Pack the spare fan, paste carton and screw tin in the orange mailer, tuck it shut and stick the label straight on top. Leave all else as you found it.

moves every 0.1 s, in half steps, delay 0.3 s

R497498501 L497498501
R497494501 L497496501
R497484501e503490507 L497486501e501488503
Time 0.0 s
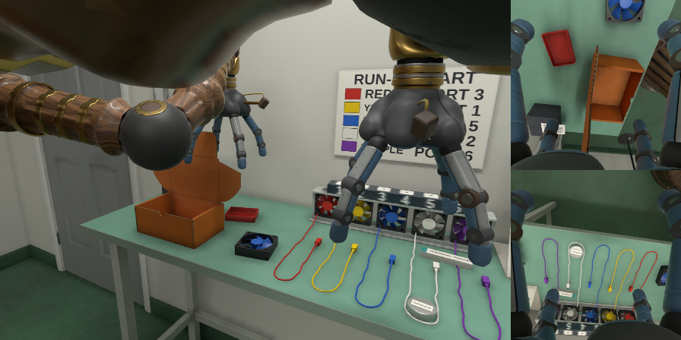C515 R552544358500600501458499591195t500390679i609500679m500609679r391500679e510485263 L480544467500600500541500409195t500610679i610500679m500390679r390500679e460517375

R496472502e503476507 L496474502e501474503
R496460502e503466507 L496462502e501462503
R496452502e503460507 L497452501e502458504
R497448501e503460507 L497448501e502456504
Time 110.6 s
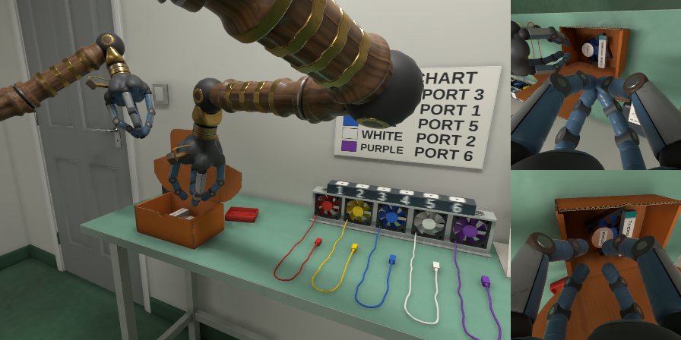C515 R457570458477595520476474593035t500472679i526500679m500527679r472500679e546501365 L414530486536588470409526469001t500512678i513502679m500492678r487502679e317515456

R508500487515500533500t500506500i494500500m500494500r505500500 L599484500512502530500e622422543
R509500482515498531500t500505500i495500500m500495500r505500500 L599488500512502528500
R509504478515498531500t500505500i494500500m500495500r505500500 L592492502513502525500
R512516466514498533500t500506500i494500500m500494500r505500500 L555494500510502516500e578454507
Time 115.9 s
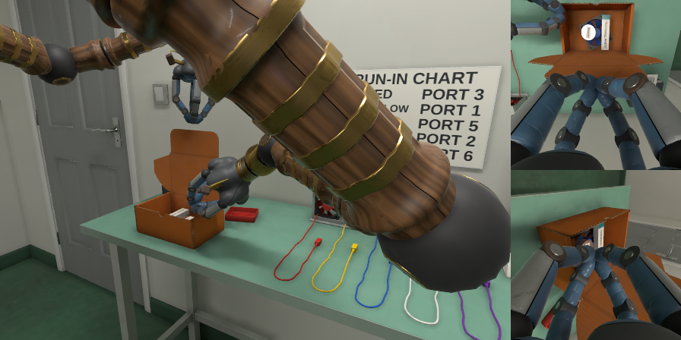C515 R461572448429557540499442582006t500485678i510500678m497512678r489497679e542531320 L454520487492599485404488474001t500512678i513502679m500492678r487502679e363482476

R499514498m499496498 L495516491e491486503
R499510498t500503499i495501497m500493497r506500497 L490506484505500496500e480492503
Rt500506497i490500494m500488494r510500494 L487508479511500494500e469496502
Rt500505498 L484508478513500494500e467492503
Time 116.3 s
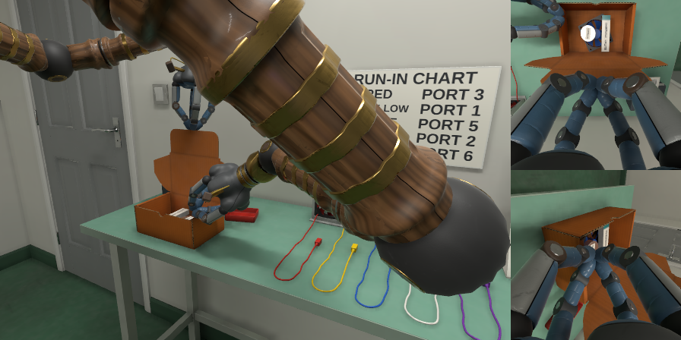C515 R462576448428557540499442582006t500486677i510500678m498512678r489498678e542532320 L454525486492599485404488474001t500512678i513502679m500492678r487502679e361480476

Rt500505498m501487494r510499495 L484510478513500494500e463492502
L484512478512500492500e465492502
Ri490499495r510500495 L482514479512500492500t500492496i487498493m499507496r512500493e466490501
Rt500505498 L481520477513500494500t500480488i470498480m499523484r529499481e465480502
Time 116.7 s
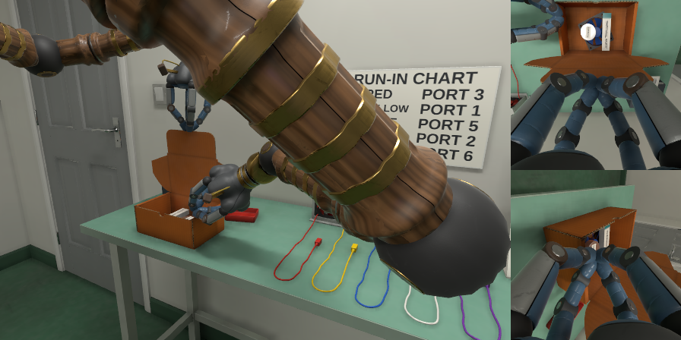C515 R462576448428557540500442582004t500488677i509501678m498512679r490500678e541532320 L452525482496600493404494473000t500513678i514503679m502495676r487502679e354477477

Rr511500495 L480526473514500493500t500470479i457497465m499536470r542499466e460476501
Ri489499495m501486493 L477534470520500489500t500469477i456497463m499536468r542498464e454496497
L476542468523500488500i457496464r542498465e453520493
Ri489499494 L476546468523500488500m499535469e457528492
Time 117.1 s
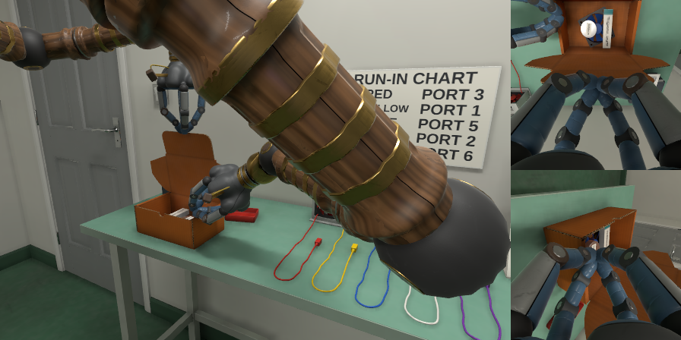C515 R462576448429557540500442582004t500489677i509501678m499512680r491500678e541532320 L449526477502600503404503473000t500512678i512504679m501497675r489503678e346473478

L480546471523500488500t500470478e463526491
L483548474525500485500
L485548480525500485500t500469478r542498465
L488550485525500487500i456496464m499536469r543498465
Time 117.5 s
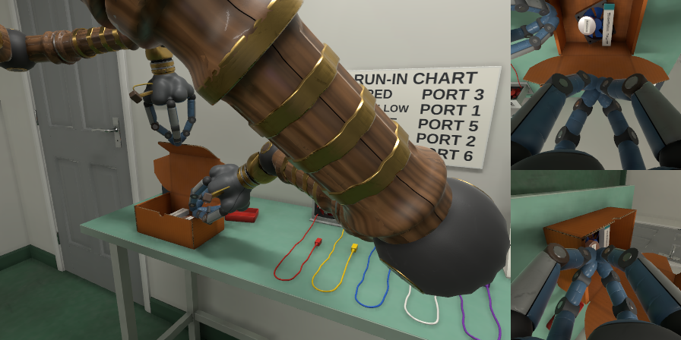C515 R462576448428557540500442582004t500489677i509501679m499512680r491500679e541532320 L446533471510598518405515474000t500511678i512504678m501497675r490502678e337474476

Rr511500494 L493552492525500487500
L497554497525500485500e480562479
R498504501 L495546498523500486500t500472480i459497467m498534472r540499468e478560478
R500490500m501486492 L475516483514500491500i458497466m498535471r541499467e469532483
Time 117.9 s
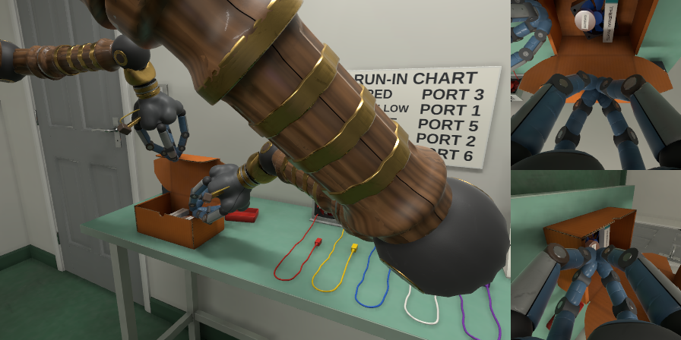C515 R462576448428557540500442582004t500489677i509501679m499512680r491500679e541532320 L443545467521590538407530479000t500510678i512503679m502496675r490501678e330481474

R509476501t500506497 L454488469502502495500t500471479i457497465m498536469r542499465e451504485
R535472503 L437494482491504492500t500470478i456497464m499537468r543499464e408494472
R563480504 L427514502479506488500i456497463r543499463
R576486506499498503500 L422528518472506486500m499537467
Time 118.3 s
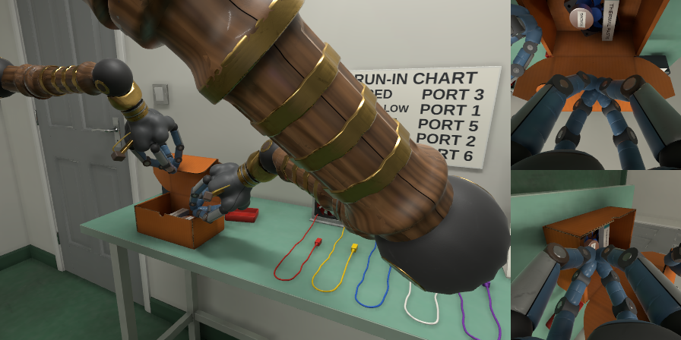C515 R462575448429558540499443582004t500488678i509501679m499512680r490499679e542532320 L440551466528583549410540484000t500510678i512503679m501496676r490501679e325491470

R581488508 L422534527470508487500
R585486513498500501500e517476511 L424540532470510485500e374476423
R586480521496500501500e521468524 L424540539466510482500t500472479i458497465m498535470r541499466
R582472531496500501500t500502499i496500497m501493496r505501497e519466538 L429538546466508482500t500477484i465498474m497528478r534500474
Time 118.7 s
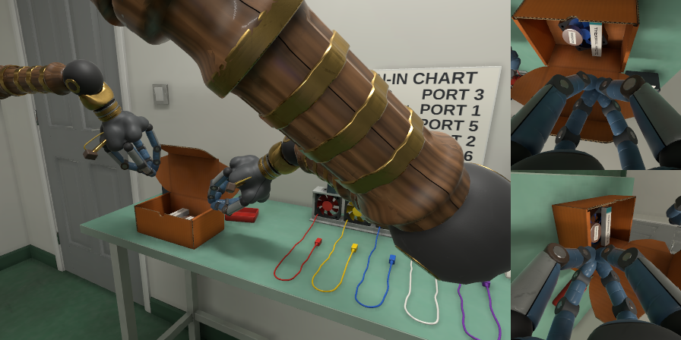C515 R474571449428557539499443582004t500488678i509500679m499512680r490499679e545529319 L427554465536586537412545481000t500510678i512503679m501496676r490501679e300490460

R579466539494500502500e519464549 L437534556466508482500t500483488i473498481m497520485r526500481e447496450
R562470534i496499497m502493496e515470544 L450526564466508482500t500489492i482498488m498512491r517500488e474544454
R531484517499500503500r505502497e507484525 L466514569466508482500t500495496i491499494m498503497r508501494e503572472
Re501496508 L482504572466508482500t500498499i496499498m499498501r503501498e530562500
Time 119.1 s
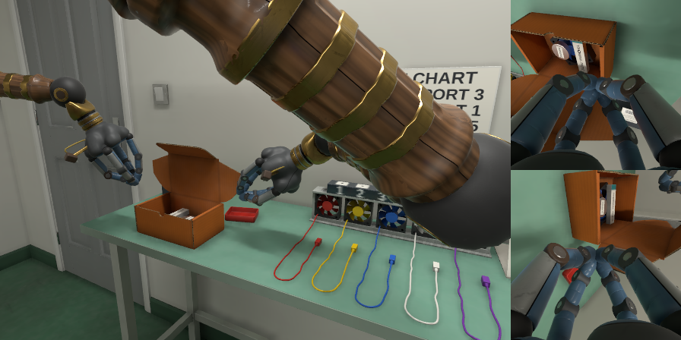C515 R495566455427557538500445584005t500487678i510501679m499512680r490499679e549523323 L410564474549587511417550475000t500510678i512503679m501496676r490501679e277484445

L496496573466508482500m499499501
L503492577469510483500t500497498i495500497m499499500
Rt500502498m502493496 L503492577469510483500
Rr505501497 L504492575469508483500t500497498
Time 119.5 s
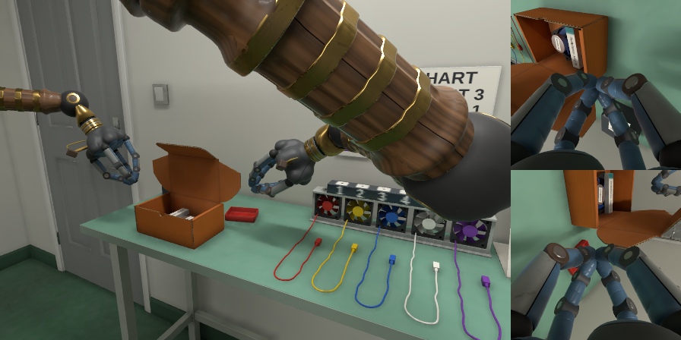C515 R501563459426557537501446584005t500487679i510500679m499512680r490499679e551518328 L404566489560579486422553466000t500512679i514503680m501494676r487502679e275495438

Rt500502499 L505492570471506484500e585512557
Rt500502499m502494497 L505494558475506488500
Rr504501498 L502494531485504494500
L503498508497500499500
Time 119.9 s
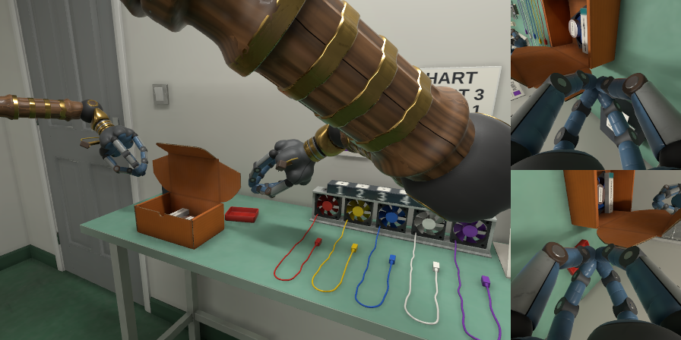C515 R501563459426557537501446584006t500487678i510500679m500512680r490499679e551518328 L404564506568564464427554458000t500512678i514503679m501493676r487502679e290503448

hold
hold
Ri496499498 L499498496
hold
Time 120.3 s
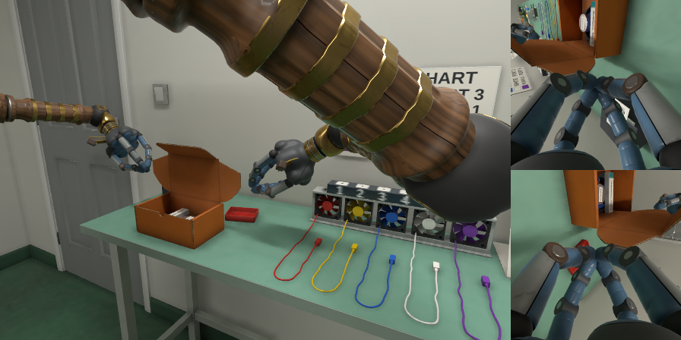C515 R501563459426557537501446584006t500487678i510500679m500512680r490499679e551518328 L405563512570557457429554455000t500512678i514503679m501493676r487502679e301503455

hold
hold
hold
hold
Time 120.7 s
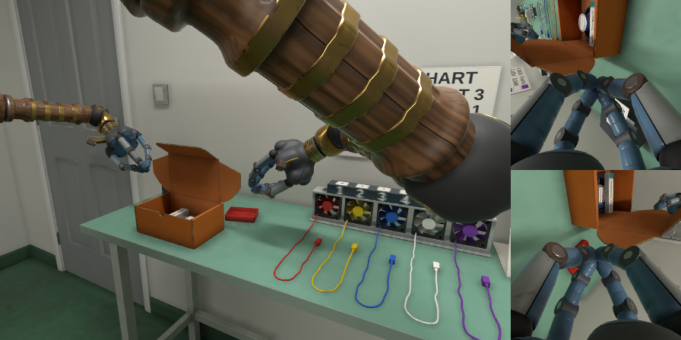C515 R501563458426557537501446584006t500486678i510500679m500512680r490499679e551518328 L405563512570557457429554455000t500512678i514503679m501493676r487502679e300503455

hold
Rm501494497
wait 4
R497498499501500497500 L501498496
R485498499507500496500 L510498486507500496500
R475498500513500494500 L519496476513500494500
R472498503 L519496476509500495500
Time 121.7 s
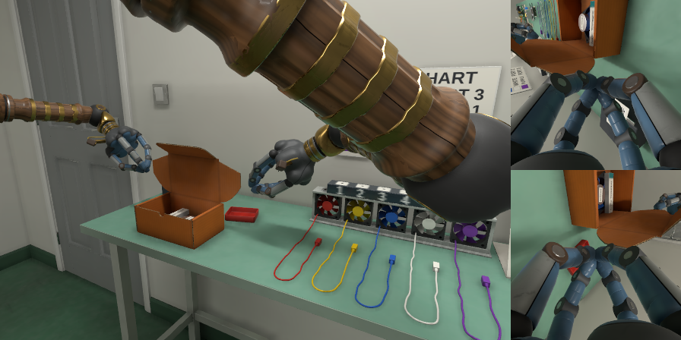C515 R501563458426557537501446584006t500486678i510500679m500512680r490499679e551518328 L405563512570557457428554455000t500512678i514503679m501493676r487502679e300503455

R479498505 L518498483
R486500507 L518500490
R489500506 L514500493e509496508
R492498501 L508498493
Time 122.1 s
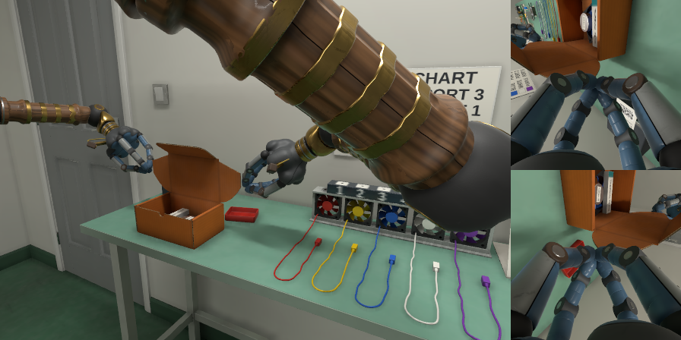C515 R496563460428557540498441581006t500486678i510500679m500512680r490499679e550520327 L408563508572557460430559459000t500512678i514503679m501493676r487502679e298506452

R494498496r504502498 L502496493
R494498494 L499496490
R492498490 L496498489
R491498486t500502499 L495498485
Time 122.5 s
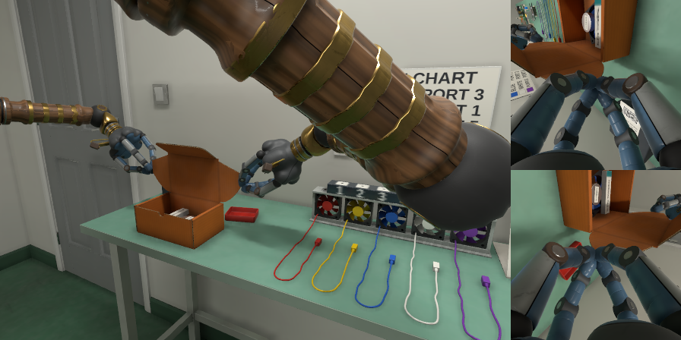C515 R494563461428557540499442581006t500486678i510499679m500512680r490499679e549521328 L411563507572557460430559459000t500512678i514503679m501493676r487502679e298505452

R490498482 L494498481
R487500479 L492498475
R479500476m501495497e501502485 L492498469
R469500472 L494498458
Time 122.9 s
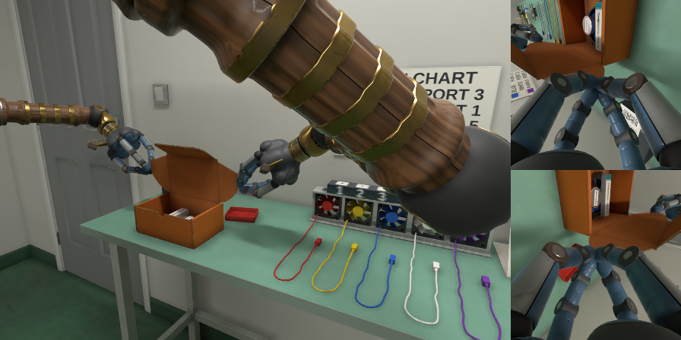C515 R493563459429557540499442581006t500486678i509499678m500512680r490499679e549521327 L410563505572557460430559458000t500512678i513503679m500493676r487502679e297506451

R459498472i497499498 L499498448e478506480
R447500476500500500500m501496497r504501497 L510500442i496500498e482506483
R444500485t500502498 L521500444m501499501e491508486
R442500497 L531500449r504501498e499510492
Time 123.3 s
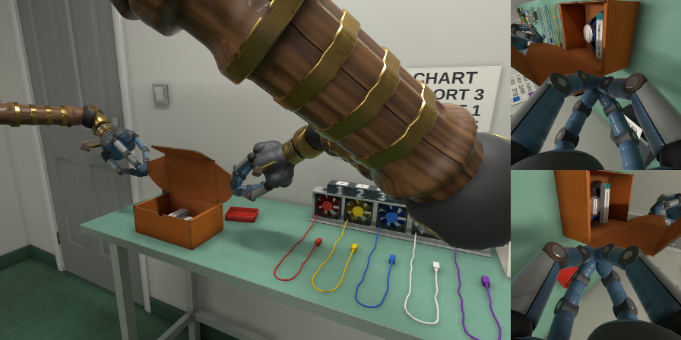C515 R488563454429557540499442581005t500486678i509499678m499511679r489499679e549522322 L408563498572557461430559458000t500512678i513503679m500494675r487502679e292508446

R443500507m501496498 L537500454e506510498
R446502516t500502499 L543500460e512510504
R450500521 L546498467e517506511
R457500523r503502498 L543498477e520504514
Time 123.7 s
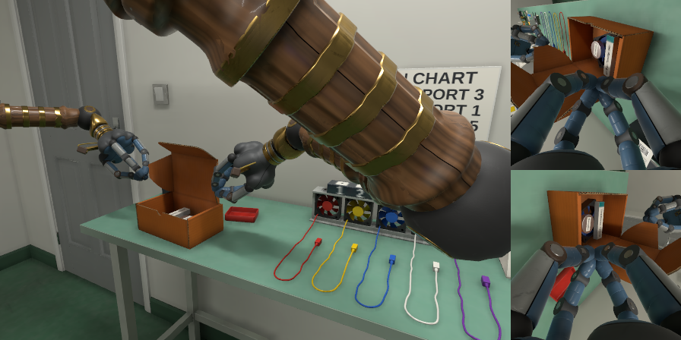C515 R476563452429557541499441581006t500485678i511498679m499511678r489499678e548524321 L413563486572557461431559458000t500512678i514503679m501494676r487502679e288509442

R469498521 L537498485e522504514
R485498512t500502499m501498498 L522498490
Ri495501497r504501498
R499498498
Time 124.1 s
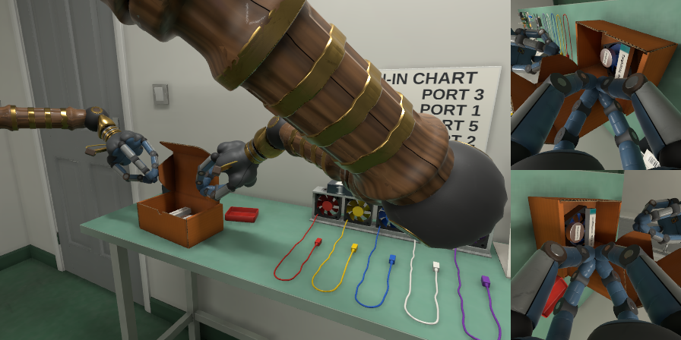C515 R466563457429557540499442581005t500486678i512498679m500510678r489498678e546525328 L422563480572557460430559459000t500512678i514503679m501494676r487502679e290510443

hold
Rm501497499
Rt500502499
hold
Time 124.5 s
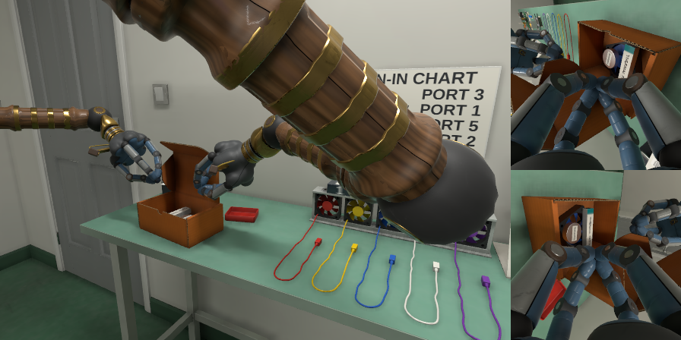C515 R464563458429557540499442581005t500486678i511499679m500511677r489499678e546525330 L424563480572557460430559458000t500512678i514503679m500494676r487502679e291511444

L502498499
Li495499497
hold
L501500497
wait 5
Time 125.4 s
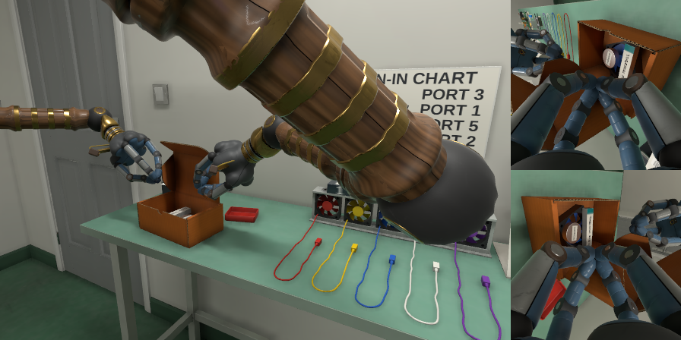C515 R464563458429557540499441581005t500487678i511499679m500511678r489499678e546525330 L424563480572557460430559458000t500512678i514503679m501494676r487502679e291511444

Rt500503499
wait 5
R514498480498510501500t500501499m501498498r503501498 L486498520500508500500t500498499i495500498m500499501
R532498464498520501500t500492501i506500500m501509501r492501501 L472496541498514501500t500508501i506500500m500488503r493501500
R544498462498516501500t500481501i526500502m501528503r472500503 L466494548499514503500t500527502i526500502m500468504r473501502e529478536
R550498468t500465502i537501501m501537502r462500502 L463496546499512503500t500534500i532500500m500462502r463501501e526476533
R554498479504498499500t500471500i533501500m500536500r467500500 L460498550500508500500i532499500m500463500r467500500e521484524
R554498490507492496500m500521499 L460500550502506499500t500515499i519499499m500471499r482499499e519488519
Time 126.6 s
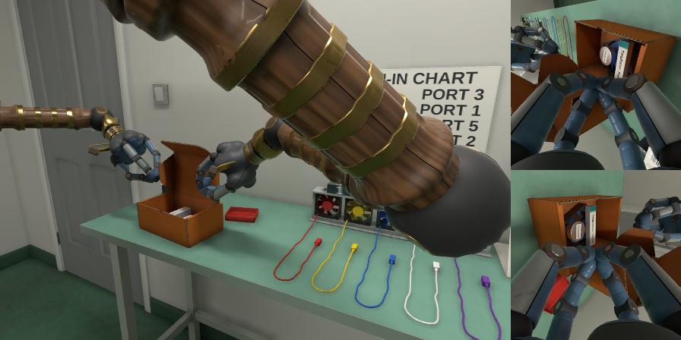C515 R468563454432558545505442581008t500485678i512499678m500513678r488499678e546526323 L421563485570557456428558462003t500514679i515503679m501491676r486503679e294510446

R551496501511486494500m499508499r492500499 L469498553507510496500i509499500m500487500r493498499e529490524
R547496514514484493500i502500500m499501500r498501500 L487496555513514489500t500503500i502499500m500499501e542490530
R537500528514486491500m500499500 L511498549515516488500m500504501r500499500
R525500536512488492500m500498500r501500500 L525500542514516491500i500499500
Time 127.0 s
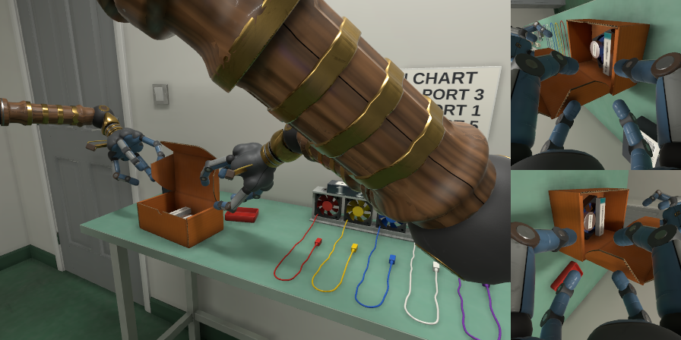C515 R478563450433557547506441580078t500451679i547500679m501549679r452499680e548526315 L413563494567557452426558466075t500547679i547502679m501453678r451503680e297506451

R518500540511488494500e502490550 L538502536512514492500m500502500r501499500
R514500542511488494500e501488552 L542500530512512492500i499499500
R514500542512490492500t500501500e497490552 L543500527512512492500m499501500
R513500538511492494500e495494546 L538500525512510492500t500499500m499502500r501499500
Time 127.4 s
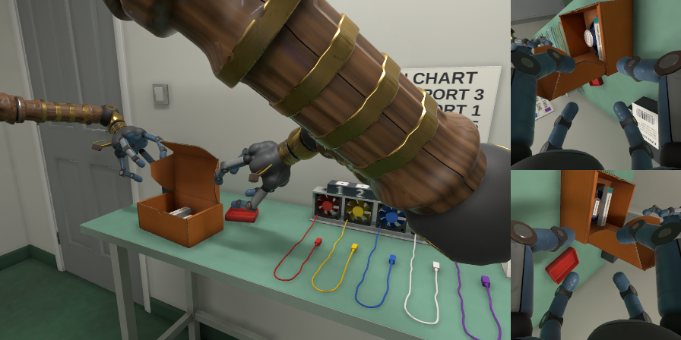C515 R488563456431557545493433573084t500449679i551500679m500552679r448500679e548524320 L412563507565556449428567481085t500551679i552501679m501447679r448501679e308505458

R508500523507496496500 L524500513
L509498501504500499500m500501500
L501496497502500499500
L499496496
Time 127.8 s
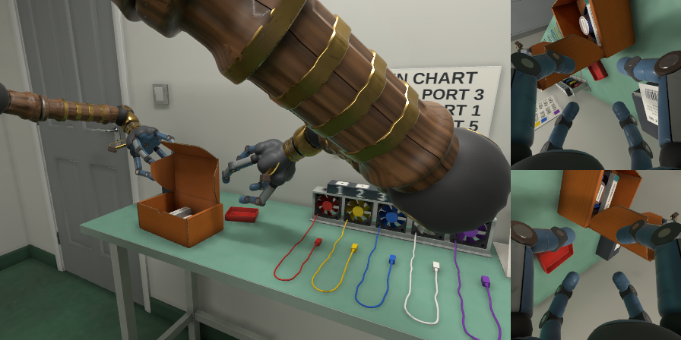C515 R491563465430556543483428567082t500449679i551500679m500551679r448500679e548522330 L421563514564556447432573494083t500551679i551500679m500449679r448500679e321503464

hold
hold
hold
R485498494 L502498482
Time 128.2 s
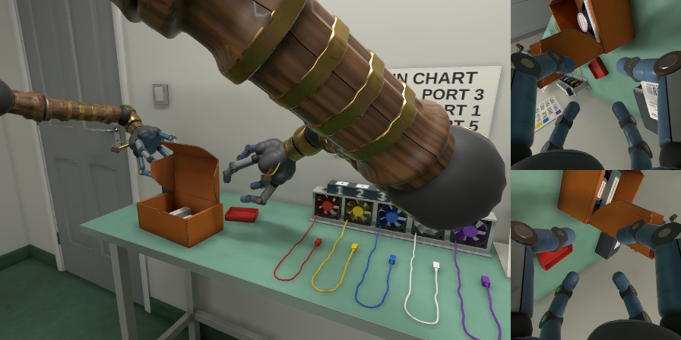C515 R491563466430557544482427566082t500450679i551500679m500551679r448500679e548522331 L422563515564556448432573495081t500551679i551500679m500449679r449500679e322503464

R470498491 L504498467
R466498493 L505498465
R469498496 L508498468
R469498502 L513498470e495502498
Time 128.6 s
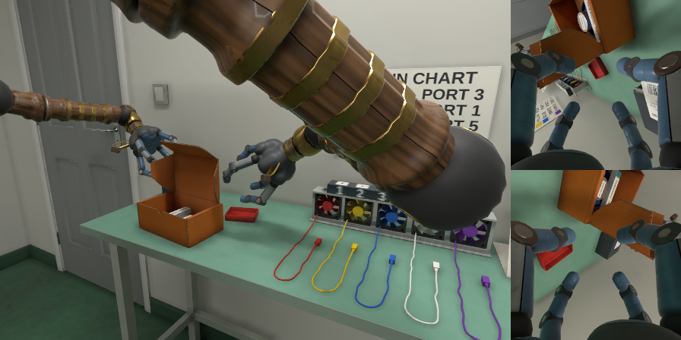C515 R490563466430557544482427566082t500450679i551500679m500551679r448500679e548522331 L423563514564556448432573495081t500551679i551500679m500449679r449500679e321504464

R468500507 L517498471
R469500508i500501500 L521496474
R471498508502500499500e496498518 L521498474502500499500i500499499
R476500498509500495500 L508500474508500493500
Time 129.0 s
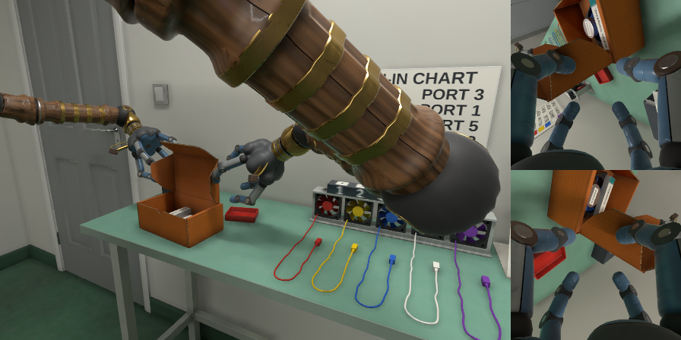C515 R483563466430557544482427566082t500450679i551499679m500551679r448500679e547523331 L425563507564556448432573495081t500551679i551500679m500449679r449500679e317506461

R479502482517500488500 L493502473517500488500
R481502475524500483500i502501500 L484502472524500483500
R483504474527500480500 L484502472527500480500i502499501e450532454
R483508476529500480500m500499500 L485506474528500478500e455538450
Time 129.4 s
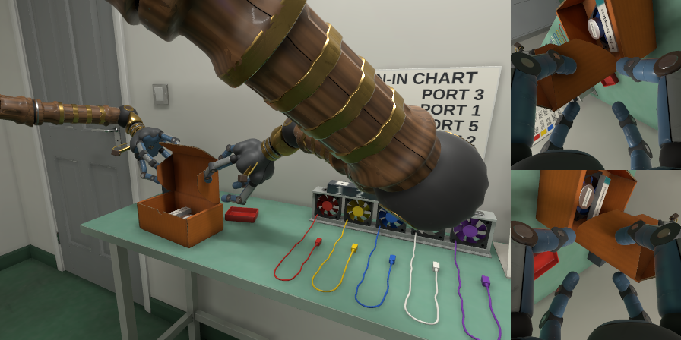C515 R477564468431557545481426564082t500450679i549500679m500551679r448500679e546524333 L428564502565557449433574497081t500551679i550501678m500449679r449500679e314508459

R486510477531500479500i502501501 L486508477528500478500i502499501e462544445
R487512479529500480500 L488512479529500480500e469548441
R487514479529500480500 L488512479529500480500m501500500e475550439
R487516479529500480500m501498500 L489514480528500478500e478550436
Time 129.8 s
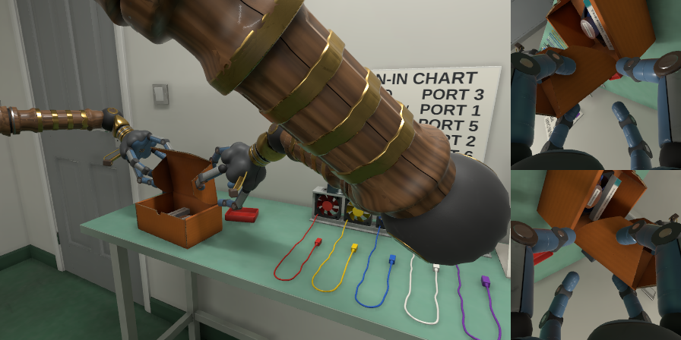C515 R473565463439556556469418548082t500450679i550500678m500551679r449500679e544528323 L425565497573556461445582513081t500551679i550500678m499449679r449500679e302515448

R487518481531500479500 L489516480530500477500
R488518483531500479500 L490516482531498479500
R492516482527500480500t500502500i497500500m502496499r503500499 L490516484527498480500m501501500
R509506482515500488500i496500499m501495499r505500499 L491510492515500488500
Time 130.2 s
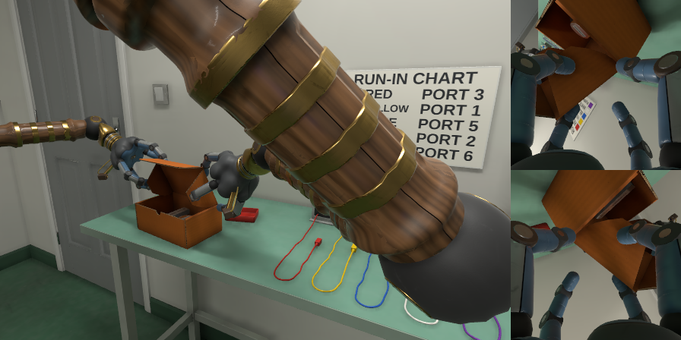C515 R471567460447551567458415531082t500450679i551500679m499552679r449500679e540535312 L423567494581551471457585530082t500551679i551500679m499449679r449500679e295526434

R528496484t500505499i491500498m502490498r509500498 L491504499
R545482478493504498500t500507498i489500497m501488497r511500497 L494500502i500500501
R545470472485506499500t500507498i490500497m500490497r509500497 Lm502502499
R522460478474510498500t500497502i505500502m500505502r495500502 L499498498502500499500m502503499
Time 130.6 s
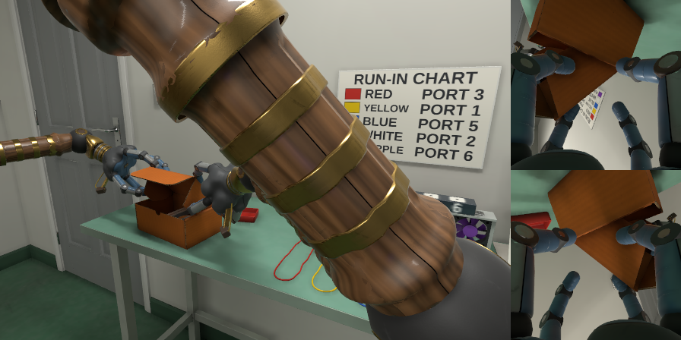C515 R469570456454543577445418513081t500451679i550500679m499552679r450500679e535539303 L421570491588543482470583547082t500551679i551500679m500448679r449500679e294536421

R499454490468512498500t500494502
R489454498465514497500 Lm502504499
R487454498465516497500 Li499500499
R486454496465516497500i501500500m500501500 Lm503504499
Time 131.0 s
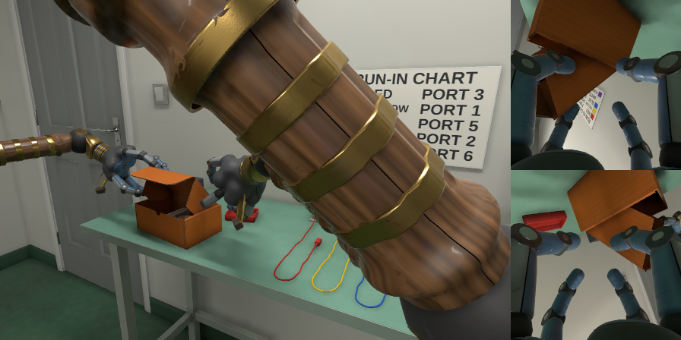C515 R478565451458552574445420525064t500457677i540500677m500541677r460500676e539535300 L420571491588543482470582548083t500551679i551500680m499448679r449500679e294536421

R486454496465514497500
R485458499465514497500
R484462503465514495500 Lm503505499
R481464506465514497500
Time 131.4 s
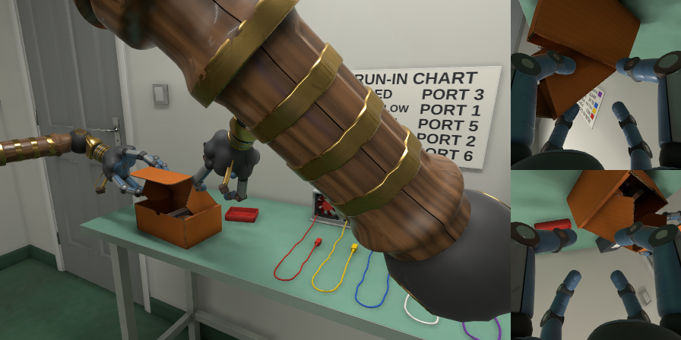C515 R476556450466570563448431550076t500452679i548500679m500548679r453500679e542532315 L420571492588543482470582548083t500551679i550500679m500448679r449500679e294536421

R477468508465514497500 Li501499500
R474474511465514497500e498440611
R473478514465512497500
R472484518465512497500 Lm503505499
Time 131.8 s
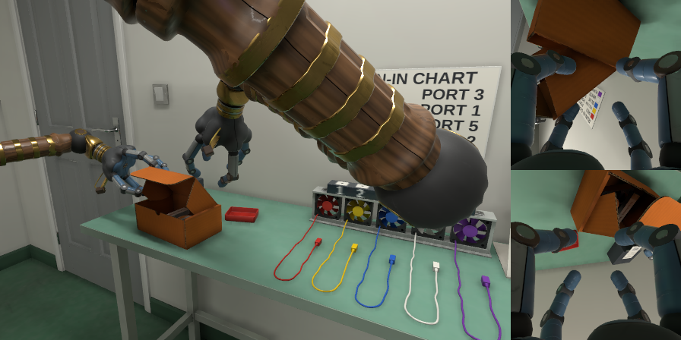C515 R473549450473584547453446569076t500452679i548500679m500548679r453500679e546522337 L420571492588543482470582548083t500551679i550501679m500448679r449500679e294536421

R469488521467514496500
R467492522467514496500 Lm502506499
R467494522467514496500 Li501498501
R466496524468514498500e458452582
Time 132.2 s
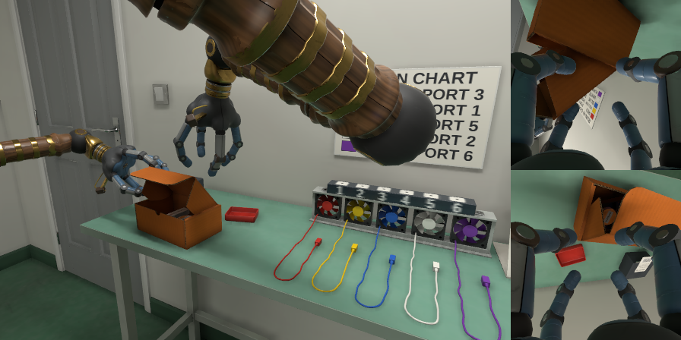C515 R467544453479595523461470587076t500452679i548500679m500548679r453500679e544510360 L420571492589543482470582548083t500551679i550500678m500448679r449500679e294536421

R466496524468514498500e462434581
R468496524467514496500e457432578 L501498496
R463500528468512498500e447436575
R445512536477510500500e432458572
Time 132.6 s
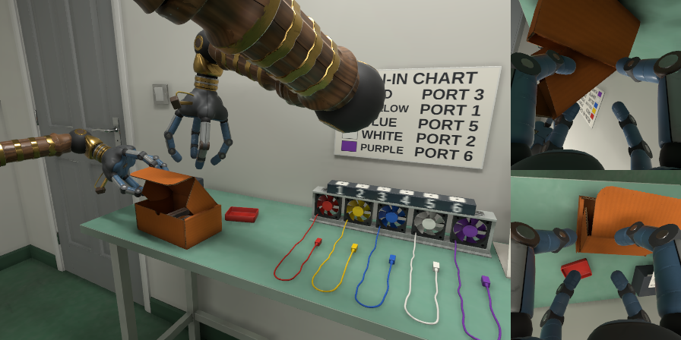C515 R460543458482598500471495595076t500452679i548500679m500548679r453500679e535501379 L420571492589543482470582548082t500551679i551500679m500449679r449500679e294536421

R435522537485508499500e422488563
R455516522e447502537
R485504505500500500500e481500513
hold
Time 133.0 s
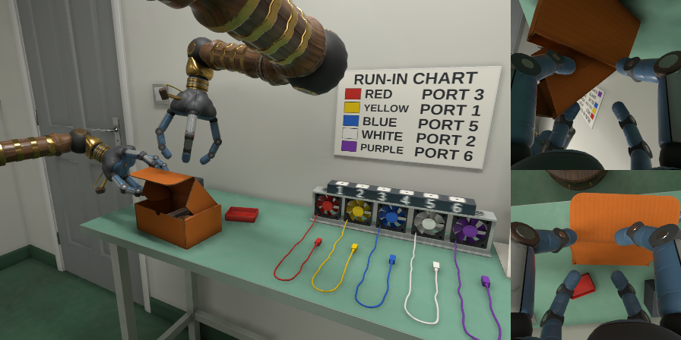C515 R452544463482596479479517596076t500452679i548500679m500548679r453500679e523488396 L420570492589543482470582548081t500551679i551500679m500450679r449500679e294536421

Lm502504498
Li501500499
hold
R497508492 Lm502502499
